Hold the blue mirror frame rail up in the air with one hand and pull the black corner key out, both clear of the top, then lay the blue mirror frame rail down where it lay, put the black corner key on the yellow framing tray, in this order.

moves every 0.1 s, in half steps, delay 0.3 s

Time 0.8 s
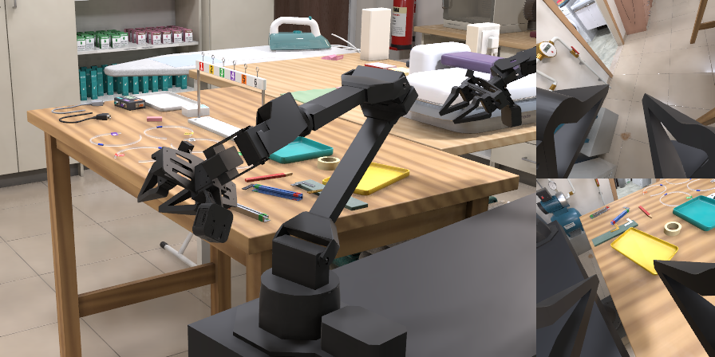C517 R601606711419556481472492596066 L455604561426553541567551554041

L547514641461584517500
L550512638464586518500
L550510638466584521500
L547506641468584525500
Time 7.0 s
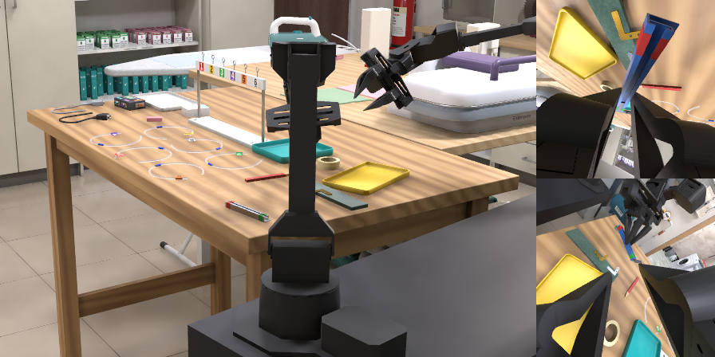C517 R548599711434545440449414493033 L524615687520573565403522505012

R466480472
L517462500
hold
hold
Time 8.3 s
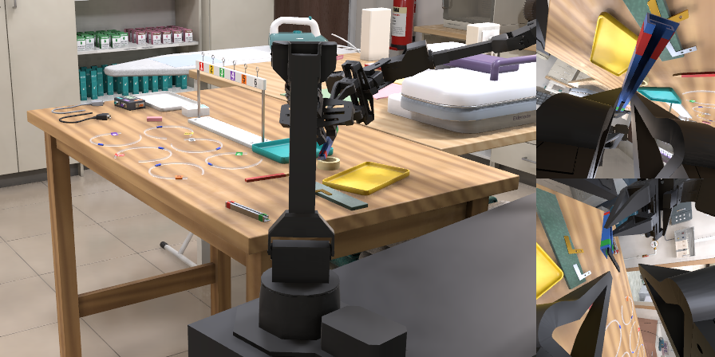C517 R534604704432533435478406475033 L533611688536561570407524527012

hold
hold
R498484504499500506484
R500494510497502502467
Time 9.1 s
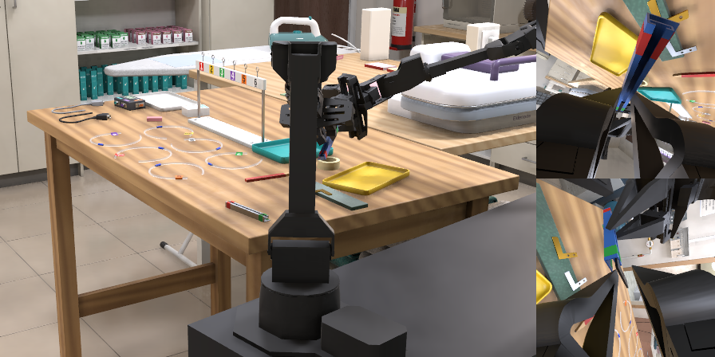C517 R531609699429530436481405477003 L533611688536561570407524527012

R501490519 L504468495
R504488527 L502470489
R507482539500502503500 L500472478
R507478556 L494474467
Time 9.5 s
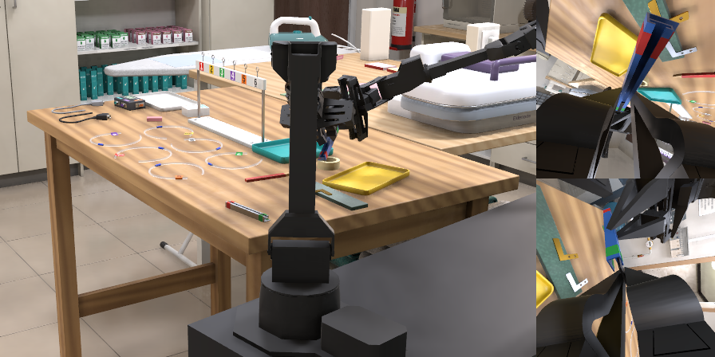C517 R531610699429529435481404478001 L533611687536561570407524527012

R507472576 L488476462
R505468594 L483480461
R502464608 L480482465
R499460620 L477482470
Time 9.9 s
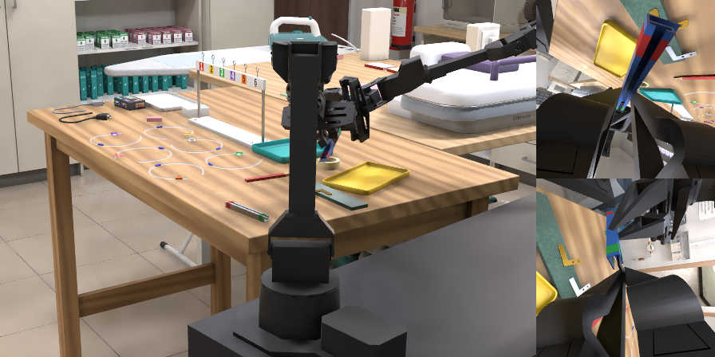C517 R533610697433529432481404478001 L534612684537561571407523529012

L480482478
hold
R498456536
hold
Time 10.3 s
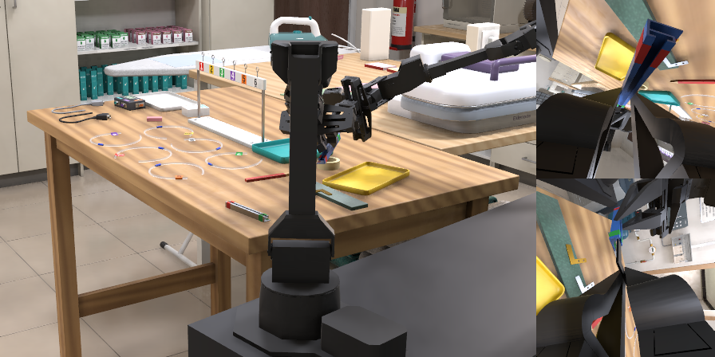C517 R534611707431530434479405479001 L532613679536561571407523528012

R501456487 L494474499504498499500
R509460492503500505500 L479480505500488500500
R518466495506502501500 L456488511491476501500
R534476496510506493500 L426500520482456505500
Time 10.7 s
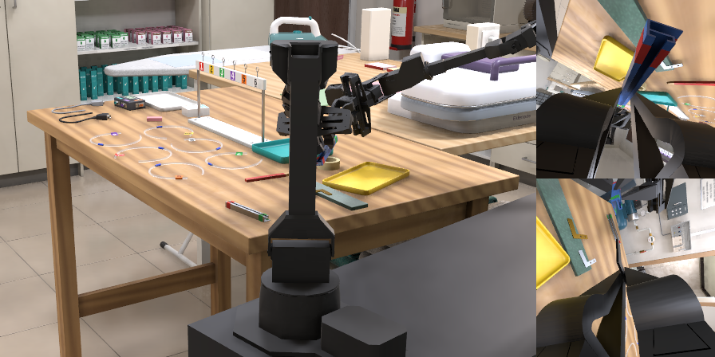C517 R534611713429530436478405479001 L532613678536561571407523528012

R545482498514508488500 L403510529475442510500
R552492498517510483500 L394524533470430513500
R551500496519510482500 L398532532471424518500
R545510495519510482500 L412536527476422522500
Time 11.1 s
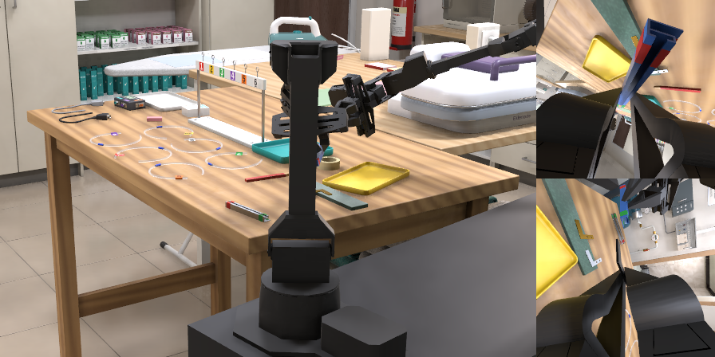C517 R536612713430535439473407477001 L526615679527567569404527510012

R540516494520510483500 L428538523480422524500
R534522496520512483500 L442538521485422527500
R528526498520512483500 L448538519488420528500
R519528496519510485500 L457538518492420530500
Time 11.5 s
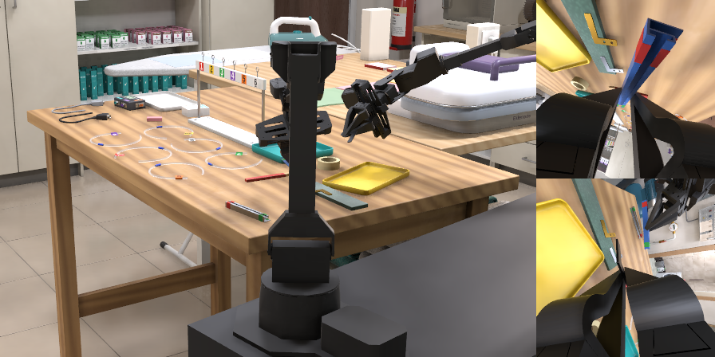C517 R544618714432550446459414471001 L510624682493581558410520462012

R512528496516508489500 L466538514497424531500
R507518495511506495500 L478546510501444526500
R501512494 L487552509503468518500
R499502496 L494546512
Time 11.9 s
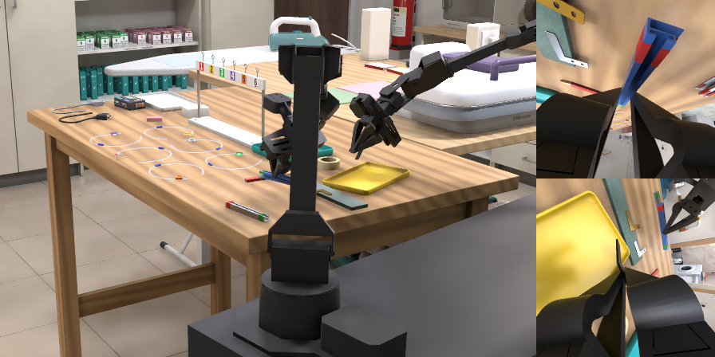C517 R548628714437564456446423467001 L502634683460583539435504424012

L495530513
L498520511
hold
hold
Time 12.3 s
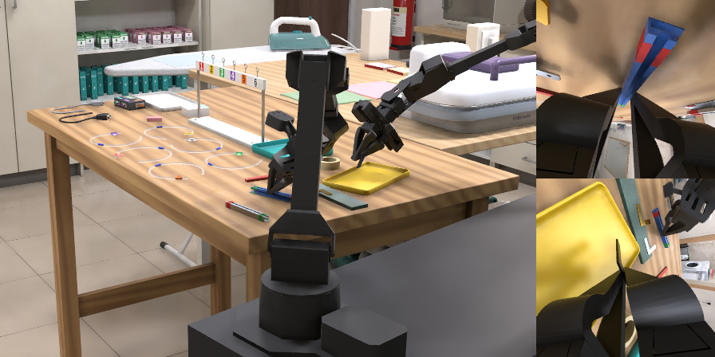C517 R549631714437567460443425465001 L500642683445578530451499413012

hold
L503520500499498498518
hold
hold
hold
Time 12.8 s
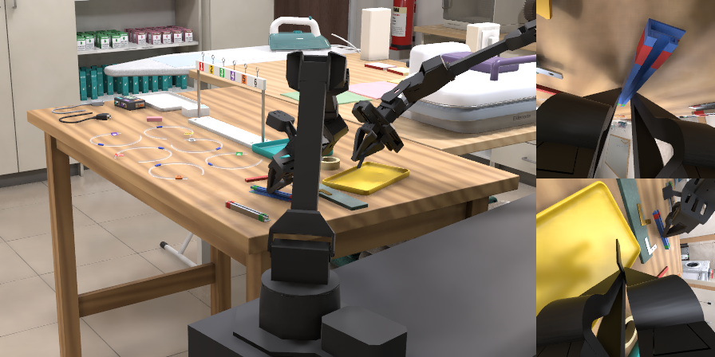C517 R549632714437567460443425465001 L499642684444577531451500413012

R498490497 L505514504
R503498498 L510500500
R510510500501502502500 L517482496
R514524502 L529444485
R514532502501504502500 L543406470500502497516
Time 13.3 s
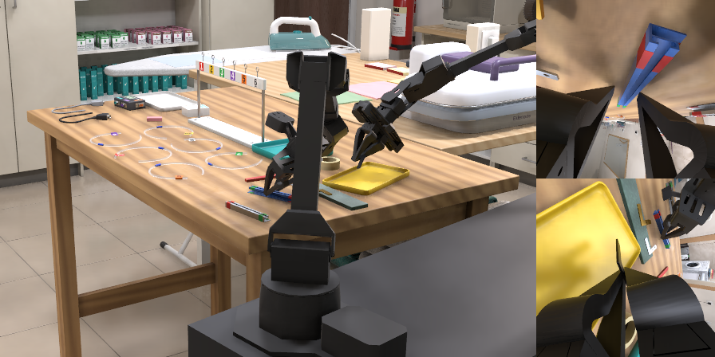C517 R549632714437567460443425465001 L499643684443577530452499412028

R508528501501504502500 L551366457
R503522500 L547350448506502498524
L535370449
L524400457
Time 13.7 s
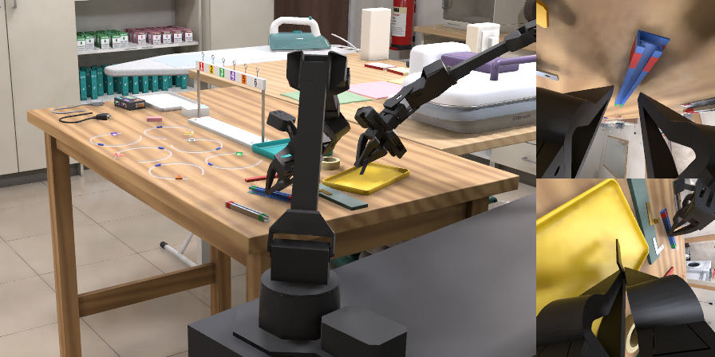C517 R552637714437567461443426465001 L502638680444578528452497412046

L513434474
hold
R498490497
L503474498
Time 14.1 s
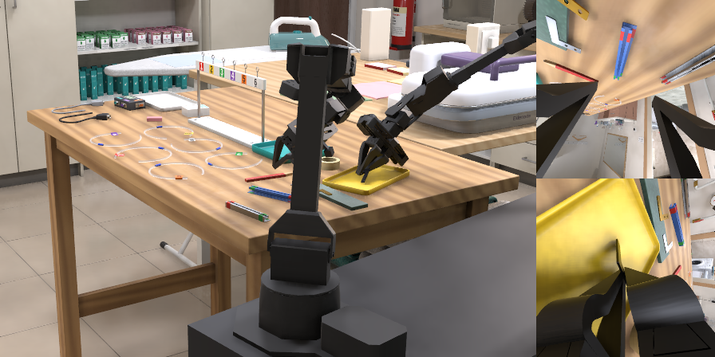C517 R552640714437568462442426466001 L507622673444578528452497412066

R498490497501500504514
hold
hold
hold
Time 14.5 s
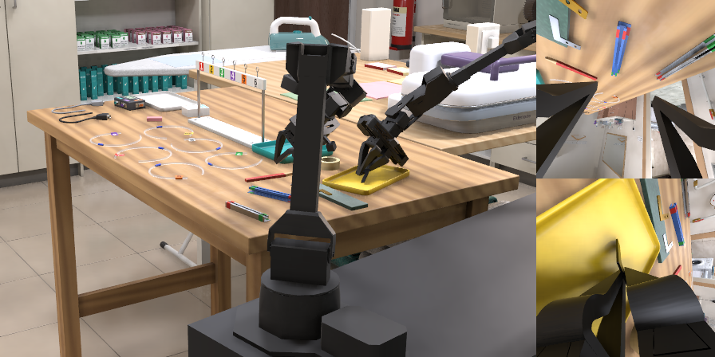C517 R552640714437568462442426466010 L507621672444578528452497412066

R495488496500500503514
hold
R502494499
R509490503
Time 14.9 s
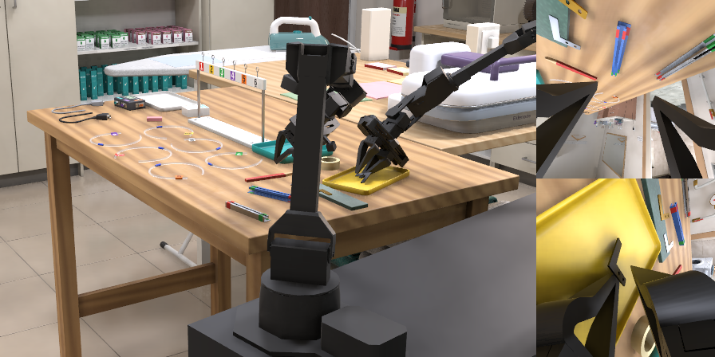C517 R552640714436567462442426467026 L507621672444578528452497412066

R522480511
R541450520
R554412528501498502518
R559366529
R558336523503502508525
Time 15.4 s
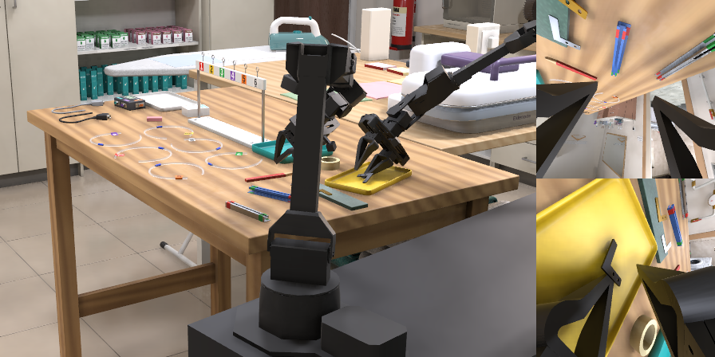C517 R555639714437568461441426466029 L507621672444578528452497412066

R550350512
R538382505
R524422503
hold
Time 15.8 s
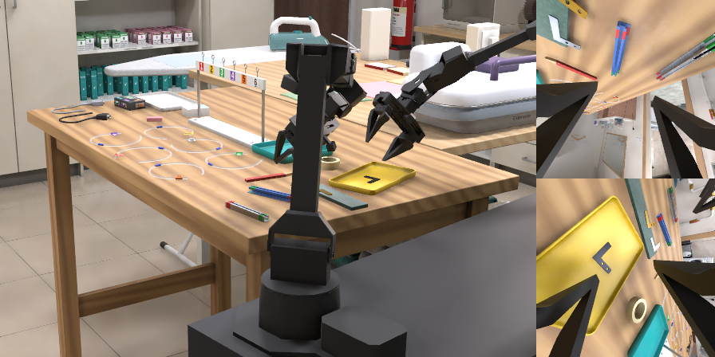C517 R563624718438568461441427467066 L507621672444578528452497412066

hold
R500468507
hold
hold
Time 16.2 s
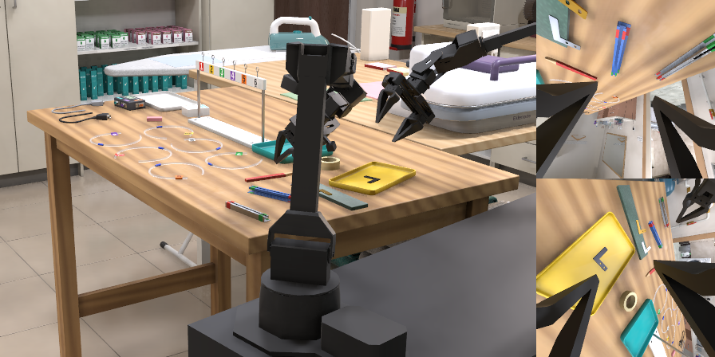C517 R567615717438568461441427466066 L507621672444578528452497412066

hold
hold
hold
L503474500507502500500
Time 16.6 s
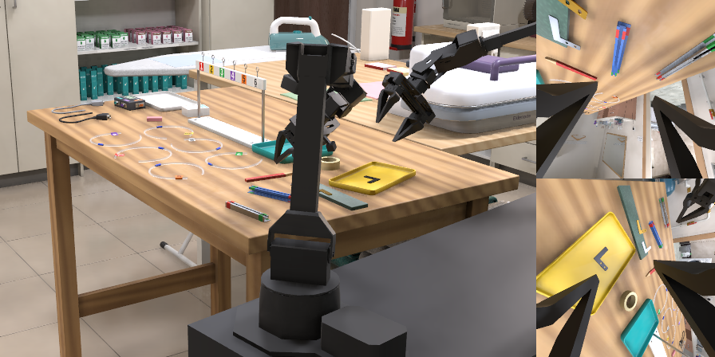C517 R567615717438569461441427466066 L507621672444578528452497412066

hold
hold
hold
hold
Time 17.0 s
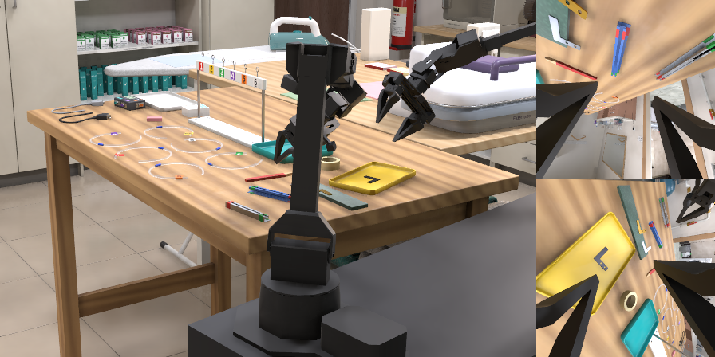C517 R567615717438569461441427466066 L507621672444578528452497412066

done
